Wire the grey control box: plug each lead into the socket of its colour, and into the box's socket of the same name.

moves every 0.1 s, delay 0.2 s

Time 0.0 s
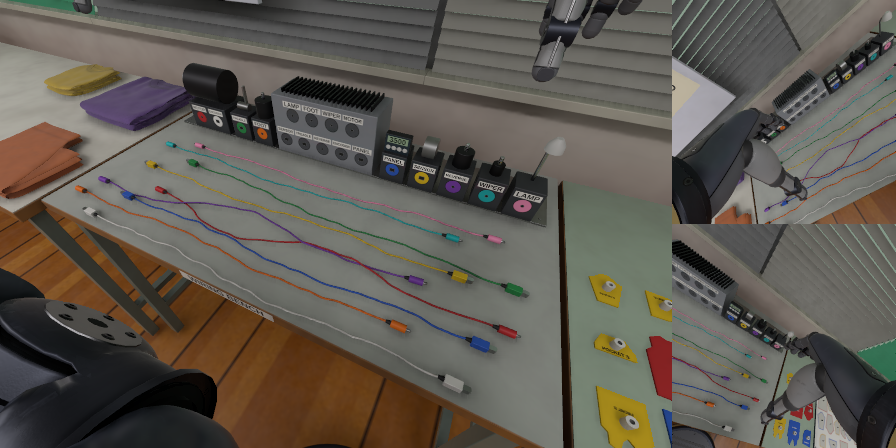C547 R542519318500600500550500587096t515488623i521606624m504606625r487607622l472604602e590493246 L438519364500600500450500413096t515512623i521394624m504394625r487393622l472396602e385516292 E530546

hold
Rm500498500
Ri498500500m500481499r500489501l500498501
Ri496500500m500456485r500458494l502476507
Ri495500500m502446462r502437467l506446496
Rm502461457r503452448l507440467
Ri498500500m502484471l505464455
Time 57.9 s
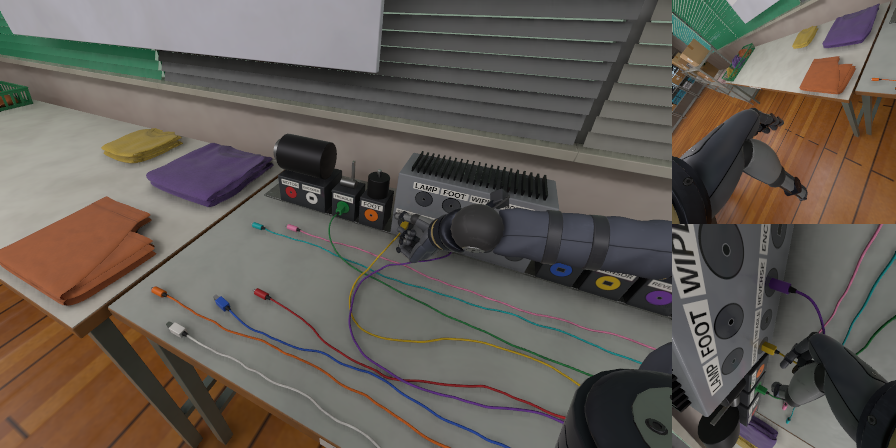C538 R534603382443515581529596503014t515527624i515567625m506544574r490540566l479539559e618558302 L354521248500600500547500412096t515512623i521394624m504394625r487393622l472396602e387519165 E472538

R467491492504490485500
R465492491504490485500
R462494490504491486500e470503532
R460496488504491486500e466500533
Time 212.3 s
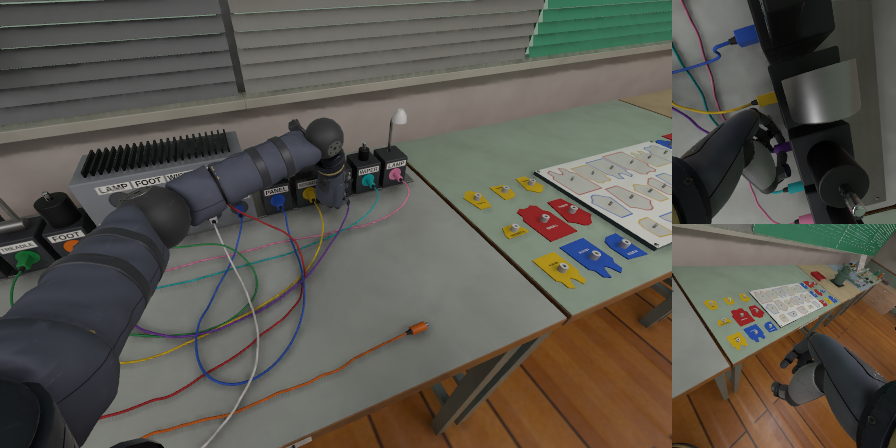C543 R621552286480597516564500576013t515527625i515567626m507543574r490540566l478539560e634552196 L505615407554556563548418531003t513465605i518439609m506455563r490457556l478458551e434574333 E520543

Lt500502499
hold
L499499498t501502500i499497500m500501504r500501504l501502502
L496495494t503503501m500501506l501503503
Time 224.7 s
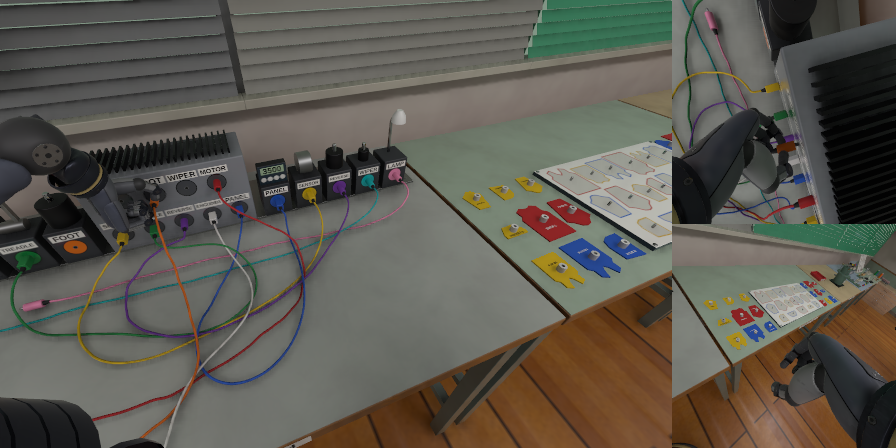C542 R621553286480597516564500576013t515527625i515567626m507543574r490540566l478539560e634552196 L412594369553551568548416526002t516465605i518442608m507455563r490457556l478458551e367559272 E520543

L496499512499499500500
L496499513499499499500t506476484i506525481
L497499514499499499500
L497498514
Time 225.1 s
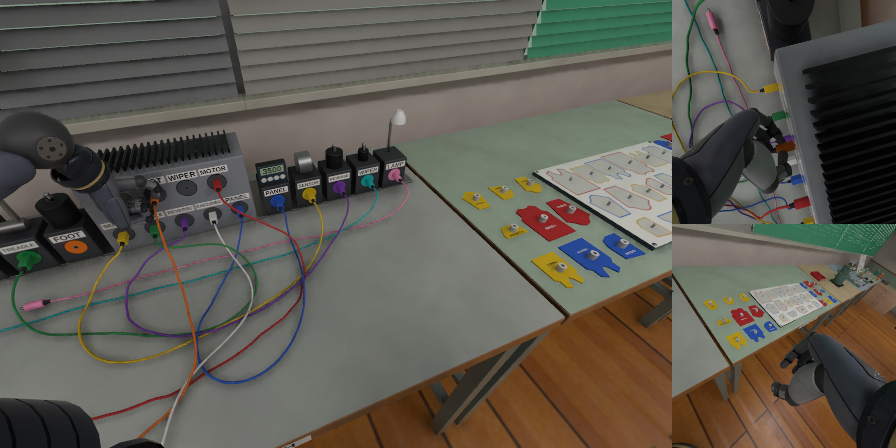C542 R621553287480597517564500576013t515527625i515567626m507543574r490540566l478539560e634552197 L412594371552552567547417528001t515464605i518442608m507455563r490457556l478458551e368559274 E520543

L497499514500500500500
hold
hold
R499501503 L499499507t507483490i505521487
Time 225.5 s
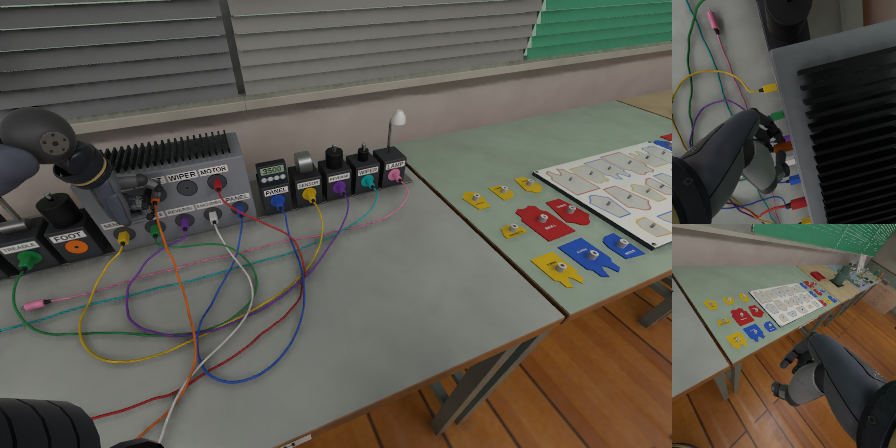C542 R621553287480597517564500576013t515527625i515567626m507543574r490540566l478539560e634552197 L411594372552553567547417530000t512463604i518441608m507455563r490457556l478458551e368558276 E520543

L501500503501500500500t502494497i501508496
L501500503t500501500i500500501
R500500502 L501500503t500502500i500499500
L500500502t500504501i500498500
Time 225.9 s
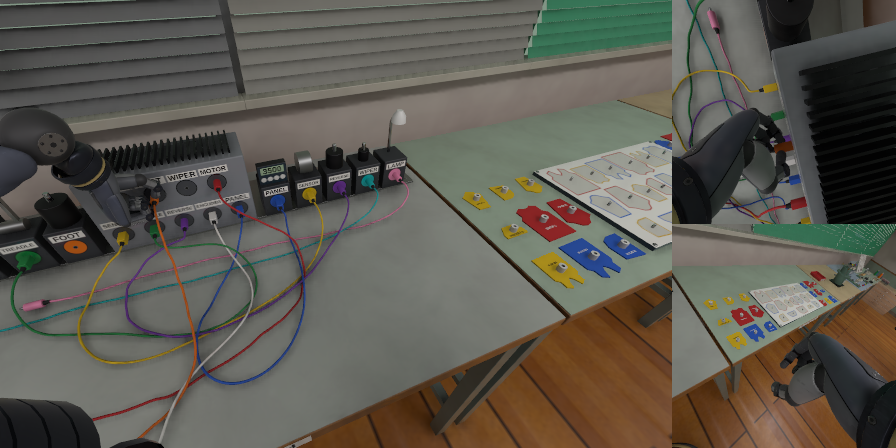C542 R621553286480597516564500576013t515527625i515567626m507543574r490540566l478539560e634552196 L412594371551553568546417530001t512464604i518440608m507455563r490457556l478458551e368558274 E520543

L501500502t500504501i500497499
Lt500503500
hold
R500500500 Lt500500499
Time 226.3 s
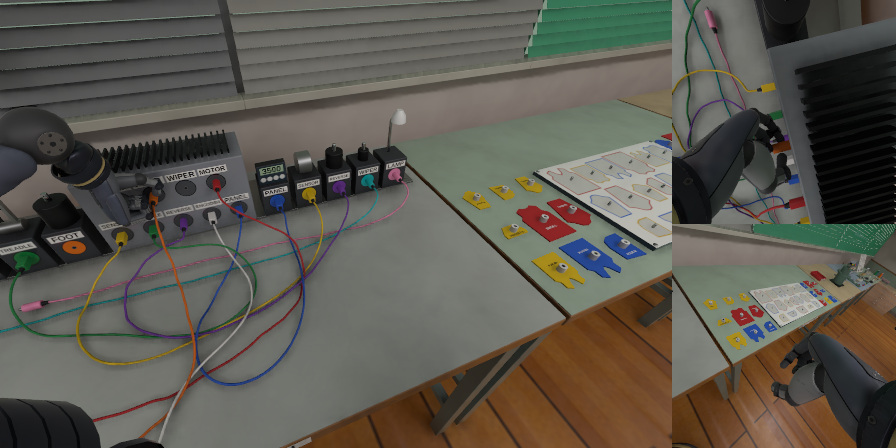C543 R621553286480597516564501576013t515527625i515567626m507543574r490540566l478539560e634552196 L412594371552553567546417530007t512468605i518437608m507455563r490457556l478458551e368558274 E520543

hold
Lm500500501r500501501l500500501
L499500499t503501501m500501505r500503503l500501501
Lt504501502m500502507r500503504l501502505
Lt504501502m500501507r500501506l500501503
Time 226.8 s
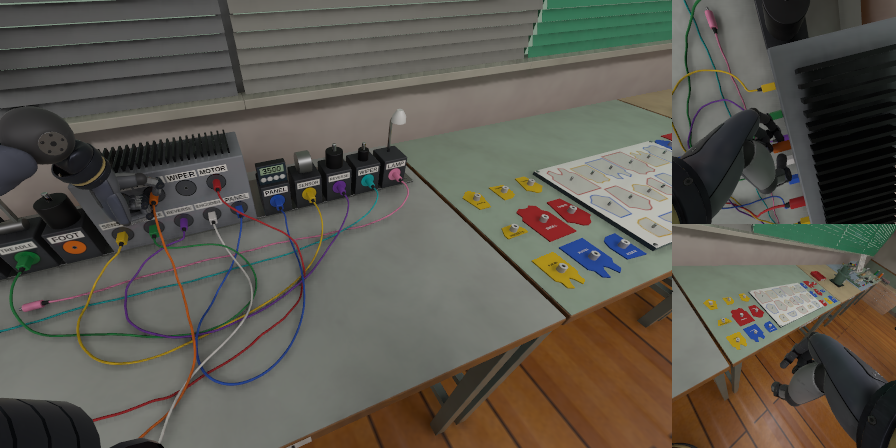C543 R621553286480597516564500576013t515527625i515567626m507543574r490540566l478539560e634552196 L412594371552553567546417530008t512469604i518436608m507455563r490457556l478458551e368558274 E520543

Lm500500506r500500504l500501502
Lr500501503l500500502
L498498497t501502500i500498500r500500502
L494493492m499500502r500500502
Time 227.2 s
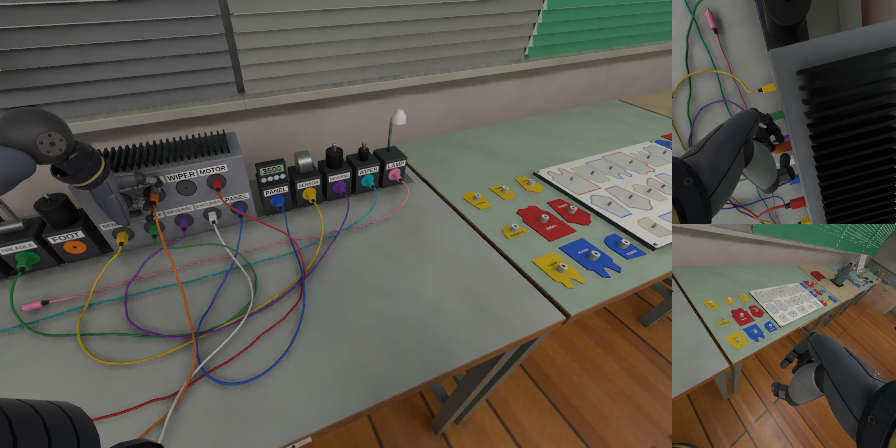C543 R621553286480597516564500576013t515527625i515567626m507543574r490540566l478539560e634552196 L412594371552553567546417530009t516470606i518436608m507457571r490460562l478460555e368558274 E520543

L493488488501502501500t500508500i499492500r500500502l500500502
L496485486502506503500t498515504i497485503r500500502
L501486488503511506500t497517511i497479515e499506493
L503487492503514508500t499518516i499482516
